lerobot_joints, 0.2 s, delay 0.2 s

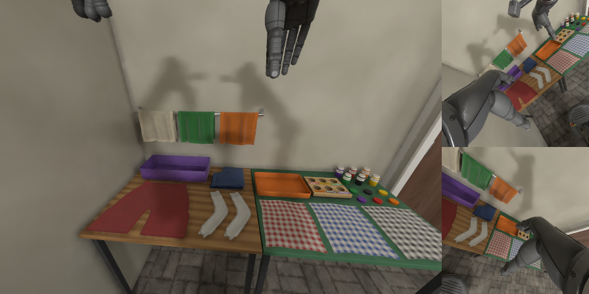R joints 141 2 -81 52 -85 105 -129, 435 13 1459, 0 0 -100, 100 0 0, 96, tips 15 -12 123, 21 106 124, 4 106 125, -13 107 122, -28 104 102. L joints 10 147 56 78 137 -107 37, 210 217 1526, 0 -1 -100, -100 0 0, 96, tips 15 12 123, 21 -106 124, 4 -106 125, -13 -107 122, -28 -104 102. Torso joints 335. Base. Head 15 25. Camera 86 25 1458, 87 23 -44, 26 -97 0
{"right_j1.pos": 141.1, "right_j2.pos": 2.3, "right_j3.pos": -81.4, "right_j4.pos": 51.6, "right_j5.pos": -85.2, "right_j6.pos": 105.5, "right_j7.pos": -129.1, "right_grip.pos": 100, "right_thumb_x.pos": 14.9, "right_thumb_y.pos": -12.0, "right_thumb_z.pos": 123.1, "right_index_x.pos": 21.1, "right_index_y.pos": 105.6, "right_index_z.pos": 124.2, "right_middle_x.pos": 3.9, "right_middle_y.pos": 106.3, "right_middle_z.pos": 125.3, "right_ring_x.pos": -12.6, "right_ring_y.pos": 106.7, "right_ring_z.pos": 121.6, "right_little_x.pos": -28.2, "right_little_y.pos": 104.3, "right_little_z.pos": 102.2, "left_j1.pos": 10.3, "left_j2.pos": 146.6, "left_j3.pos": 56.2, "left_j4.pos": 78.3, "left_j5.pos": 136.7, "left_j6.pos": -107.0, "left_j7.pos": 36.7, "left_grip.pos": 100, "left_thumb_x.pos": 15.0, "left_thumb_y.pos": 12.0, "left_thumb_z.pos": 123.1, "left_index_x.pos": 21.1, "left_index_y.pos": -105.6, "left_index_z.pos": 124.2, "left_middle_x.pos": 4.0, "left_middle_y.pos": -106.2, "left_middle_z.pos": 125.3, "left_ring_x.pos": -12.6, "left_ring_y.pos": -106.9, "left_ring_z.pos": 121.5, "left_little_x.pos": -28.2, "left_little_y.pos": -104.4, "left_little_z.pos": 102.2, "t1.pos": 334.7, "forward.pos": 0.0, "left.pos": 0.0, "turn_left.pos": 0.0, "pan.pos": 14.9, "tilt.pos": 25.4}

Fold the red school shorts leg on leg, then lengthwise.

{"right_j1.pos": 141.1, "right_j2.pos": 2.3, "right_j3.pos": -81.4, "right_j4.pos": 51.6, "right_j5.pos": -85.1, "right_j6.pos": 105.5, "right_j7.pos": -129.1, "right_grip.pos": 100, "right_thumb_x.pos": 14.9, "right_thumb_y.pos": -12.0, "right_thumb_z.pos": 123.1, "right_index_x.pos": 21.1, "right_index_y.pos": 105.6, "right_index_z.pos": 124.3, "right_middle_x.pos": 3.9, "right_middle_y.pos": 106.3, "right_middle_z.pos": 125.3, "right_ring_x.pos": -12.6, "right_ring_y.pos": 106.7, "right_ring_z.pos": 121.6, "right_little_x.pos": -28.2, "right_little_y.pos": 104.3, "right_little_z.pos": 102.2, "left_j1.pos": 10.3, "left_j2.pos": 144.5, "left_j3.pos": 56.4, "left_j4.pos": 78.9, "left_j5.pos": 136.8, "left_j6.pos": -107.4, "left_j7.pos": 34.5, "left_grip.pos": 100, "left_thumb_x.pos": 15.0, "left_thumb_y.pos": 12.0, "left_thumb_z.pos": 123.1, "left_index_x.pos": 21.1, "left_index_y.pos": -105.6, "left_index_z.pos": 124.2, "left_middle_x.pos": 4.0, "left_middle_y.pos": -106.2, "left_middle_z.pos": 125.3, "left_ring_x.pos": -12.6, "left_ring_y.pos": -106.9, "left_ring_z.pos": 121.5, "left_little_x.pos": -28.2, "left_little_y.pos": -104.4, "left_little_z.pos": 102.2, "t1.pos": 334.7, "forward.pos": 0.0, "left.pos": 0.0, "turn_left.pos": 0.0, "pan.pos": 14.9, "tilt.pos": 25.4}
